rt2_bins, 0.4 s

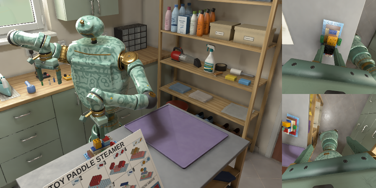R 403 -85 341, 0 0 -100, 0 -100 0, 110. L 491 247 131, -1 0 -100, -60 -80 1, 31. Base. Camera 1313 773 838, -83 -31 -45, -35 94 -1

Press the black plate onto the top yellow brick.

0 128 128 128 128 128 128 0 136 117 120 127 128 134 206 128 128 128
